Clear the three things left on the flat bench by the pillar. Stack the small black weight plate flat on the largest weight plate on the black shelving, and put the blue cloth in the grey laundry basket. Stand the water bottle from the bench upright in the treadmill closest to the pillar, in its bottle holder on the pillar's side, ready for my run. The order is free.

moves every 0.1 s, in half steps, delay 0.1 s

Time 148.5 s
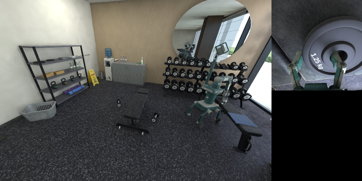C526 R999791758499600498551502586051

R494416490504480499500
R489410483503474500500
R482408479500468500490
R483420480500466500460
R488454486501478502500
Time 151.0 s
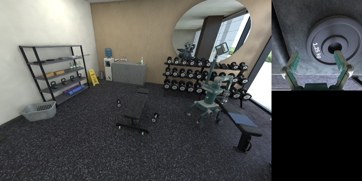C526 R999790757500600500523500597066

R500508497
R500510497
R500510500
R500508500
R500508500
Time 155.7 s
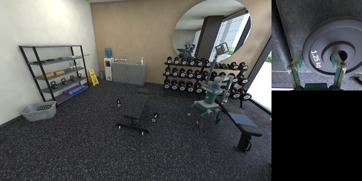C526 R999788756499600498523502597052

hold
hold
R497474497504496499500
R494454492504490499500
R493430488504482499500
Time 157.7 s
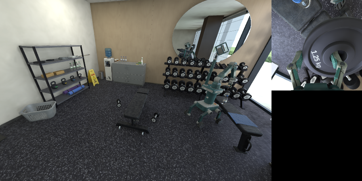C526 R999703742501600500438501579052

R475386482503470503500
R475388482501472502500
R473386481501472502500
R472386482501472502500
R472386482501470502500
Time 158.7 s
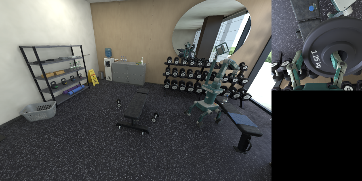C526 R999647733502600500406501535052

R467386483500472503500
R467386483500472503500
R467386483501474502500
R469388482503474503500
R472400485500476503500
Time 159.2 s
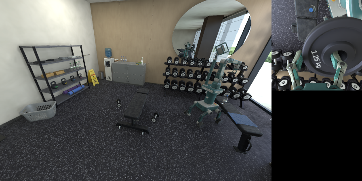C526 R993622729502600501401502512052

R477416488500480503500
R484434490500486503500
R489452491500490503500
R493472495
hold
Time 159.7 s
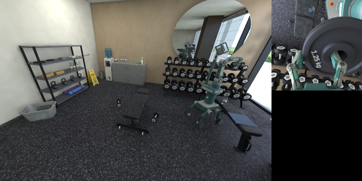C526 R988606726502600500400502497052

hold
R499490498501500504500
R499490498500500506500
hold
hold
R499490498
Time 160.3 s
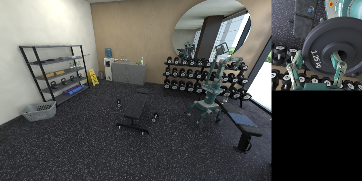C526 R988606726501600500400501497052

R499490498498500504500 B498500501
B495499502
B492499502
B488498503
B484498505
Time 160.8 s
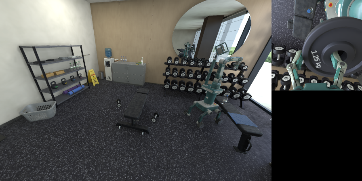C526 R986606726500600499400500497052

B481497506
B478497507
B475496508
B471495510
B468495511
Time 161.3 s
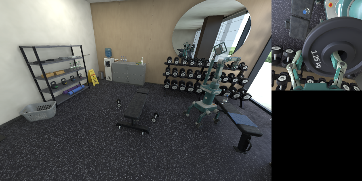C526 R973606723500600499400500494052

B465495511
B462494512
B459493513
B456493514
B454493515
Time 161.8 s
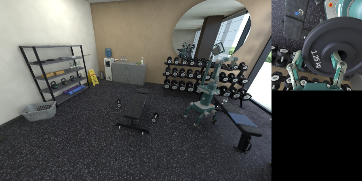C526 R956606718500600499401500490052

B451492516
B448492517
B445491518
B443491519
B441490519
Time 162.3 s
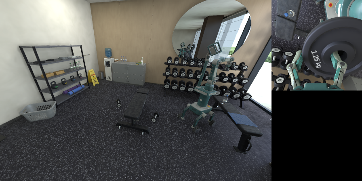C526 R927606708500600499402500483052

B439490520
B437490520
B434489521
B433489522
B431489523
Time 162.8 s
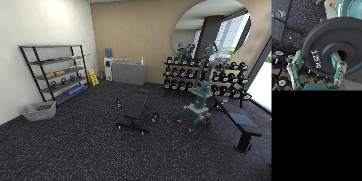C526 R898606697500600499403500476052

R501492497500500504500 B430488523
B429488523
R500490496 B428488523
B427488524
B426488524
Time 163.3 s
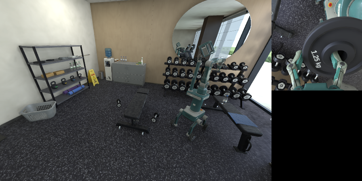C526 R865606679500600499405500468052

B425488524
B423487525
B424487525
B423487525
B424487525
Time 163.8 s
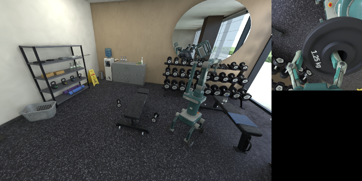C526 R827606655500600499409500458052

B423487525
B423487525
B424487524
B425487524
B425488525
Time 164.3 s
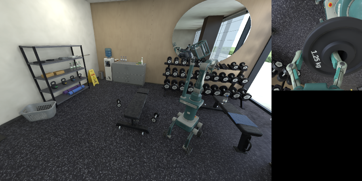C526 R798606633500600499413500451052

B426488524
B427488524
B429488523
B430488523
B431489522
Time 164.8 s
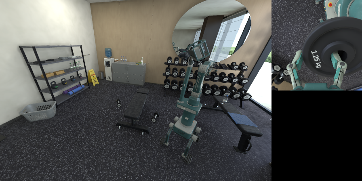C526 R767606603500600499418500442052

B433489522
B434489522
B436489521
B438490520
B440490519
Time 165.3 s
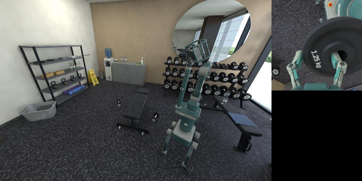C526 R745606580500600499423500437052

B441491519
B444491518
B447492517
B450492516
B453492516
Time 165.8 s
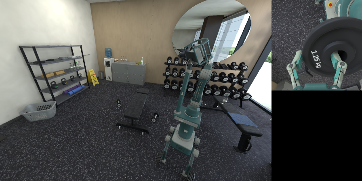C526 R727606556500600500427500432052

B456493515
B458494514
B461494512
B464494511
B467495511
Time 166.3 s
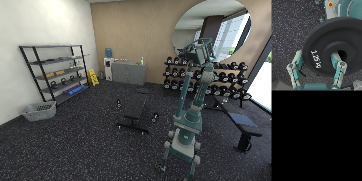C526 R714606537500600500431500428052

B470495510
B473496509
B477497507
B480497506
B483497506
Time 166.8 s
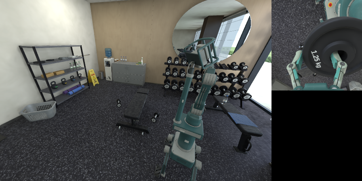C526 R706606525500600500433500426052

B487498505
B490499503
B494499502
hold
B498502500
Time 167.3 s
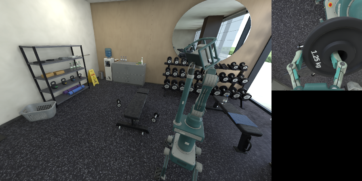C526 R703606520500600500434500425052

B493506500
B487512501
B481518502
B476524502
B471529502
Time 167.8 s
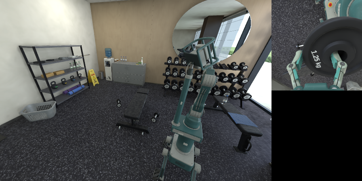C526 R696606517500600500434500424052

B466532503
B462535504
B459539504
B456542503
B452545504
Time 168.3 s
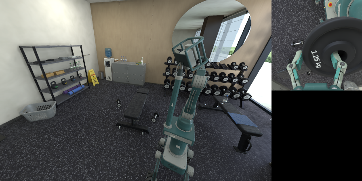C526 R669606510500600500435500424052

B450547504
B449549505
B448550505
B448549504
B448549504
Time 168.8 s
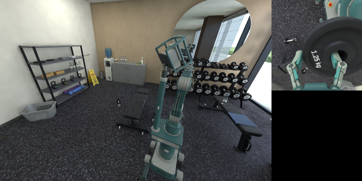C526 R632606498500600500437500423052

B449548505
B451547505
B453545504
B456542503
B460538503
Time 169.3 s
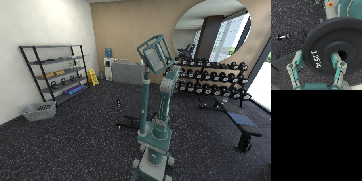C526 R593606485500600500438500422052

B464534503
B468531503
B472527503
B477522502
B483516501
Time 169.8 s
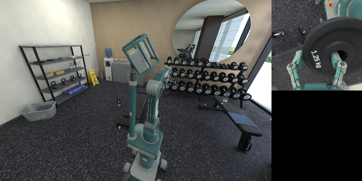C526 R572606478500600500439500421052

B489511501
B494505501
B499502501
B501504501
B502510503
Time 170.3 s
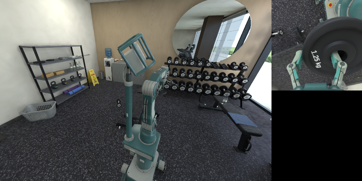C526 R567606476500600500439500421052

B503516504
B504522506
B505527507
B505531509
B506534510
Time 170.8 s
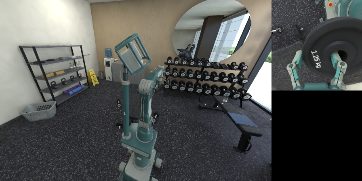C526 R557606483500600500441500420052

B506538511
B507543512
B508547514
B509551515
B510555516
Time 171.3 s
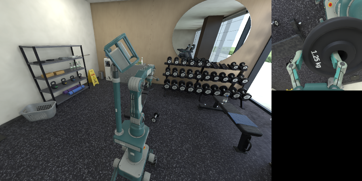C526 R532606498500600500445500417052

B510558517
B511562518
B511564518
B511567519
B511569520
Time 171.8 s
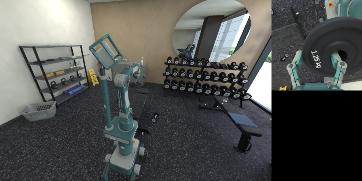C526 R501606515500600500450500413052

B512570521
B512571521
B512573521
B512574521
B512576522
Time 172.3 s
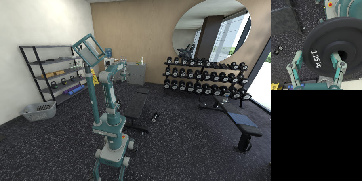C526 R460606534500600500457500410052

B512576522
B512575522
B513573521
B513572521
B512572521
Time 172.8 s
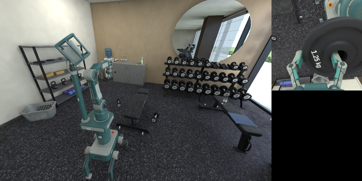C526 R416606551500600500464500407052

B511571521
B511569520
B512566519
B511563518
B510560518
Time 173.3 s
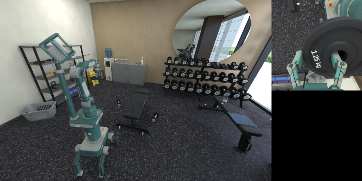C526 R373606562500600500471500404052

B509558517
B509554515
B509551514
B509547514
B508542513
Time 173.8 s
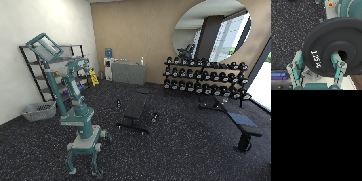C526 R340606569500600500477500403052

B507538511
B505533509
B505529508
B504524507
B504519506
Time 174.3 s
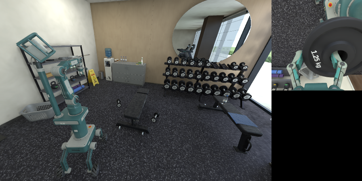C526 R318606573500600500481500402052

B503514504
B502509503
B501504502
hold
B504500501
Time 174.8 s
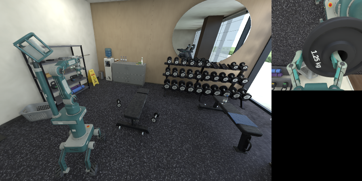C526 R312606574500600500482500402052

B508501502
B512502504
B515502505
B518502506
B522502507
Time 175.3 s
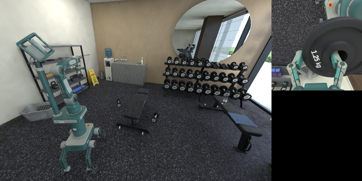C526 R310606579500600500483500401052

B525502509
B528502510
B531503511
B535503512
B538504513
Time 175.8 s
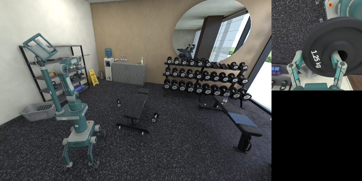C526 R305606594500600500487500401052

B541504514
B544504515
B547505516
B550505517
B552505518
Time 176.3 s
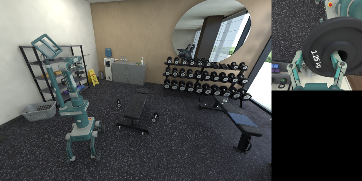C526 R296606617500600500492500400052

B554505519
B557506520
B559506521
B561507521
B563507522
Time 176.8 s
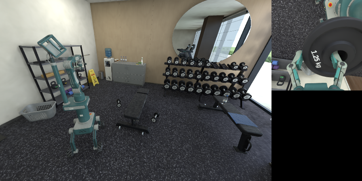C526 R282606645500600500500500400052

B565507522
B568507523
B569507524
B571507525
B572508525
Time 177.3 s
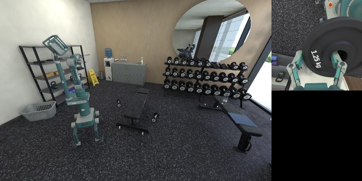C526 R263606678500600500509500400052

B573508525
B574508526
B576508526
B576508526
B576508526
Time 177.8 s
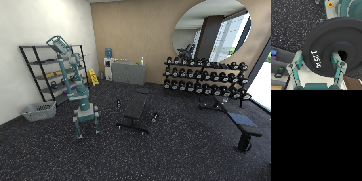C526 R239606712500600500518500402052

B576508527
B576508527
B578509527
B578509526
B577508526
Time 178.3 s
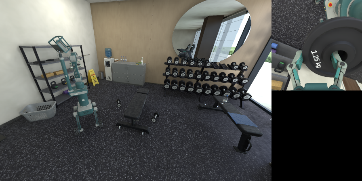C526 R211606745500600500528500404052

B576508527
B576508527
B576508526
B574508525
B573508525
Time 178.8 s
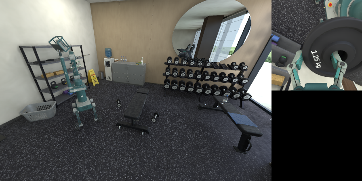C526 R179606775500600500537500407052

B572508525
B571508525
B570508524
B568507524
B566507523
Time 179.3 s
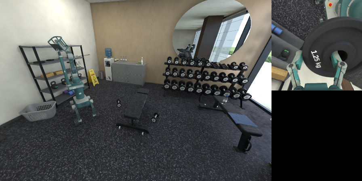C526 R144606801501600500546500411052

B564506522
B562506521
B560506521
B558506520
B556506519
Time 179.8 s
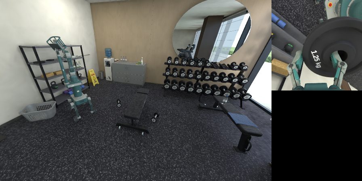C526 R118606818500600500553500415052

B553506518
B550505518
B547505517
B545504516
B542504514
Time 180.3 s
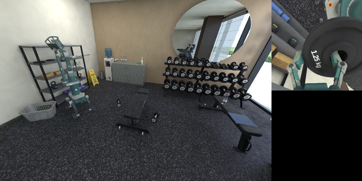C526 R092606832501600500558500419052

B539504513
B536503513
B533503512
B530503510
B526503509
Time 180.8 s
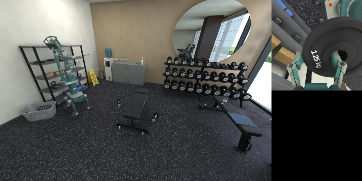C526 R073606841501600500562500422052

B523502508
B520501507
B516501505
B513501504
B509501503
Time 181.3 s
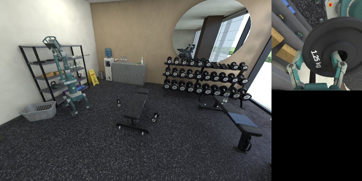C526 R063606845501600500564500423052

B505501502
hold
hold
hold
hold
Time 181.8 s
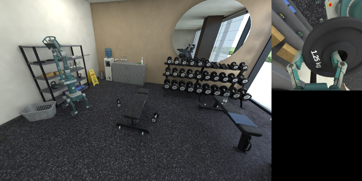C526 R061606846500600500564500424052

B501499501
B506495508
B516488521
B527479535
B537471548
B545466557
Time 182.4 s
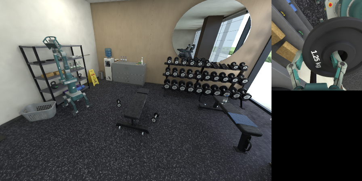C526 R056606849501600500569500427052

B549464562
B549464563
B546467560
B541471553
B533477543
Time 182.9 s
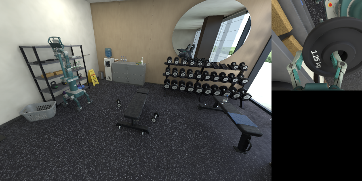C526 R036606864500600500583500444052

B522484530
B510492515
hold
hold
hold
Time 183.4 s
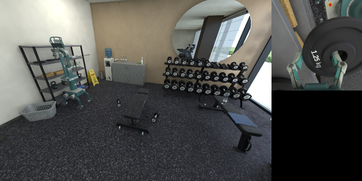C526 R026606868500600500588500453052

hold
hold
hold
hold
hold
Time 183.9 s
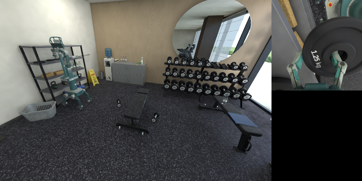C526 R026606867500600500588500452052

hold
R486490493499502497500
R465490485499504497500
R445490476499506497500
R433490469499508497500
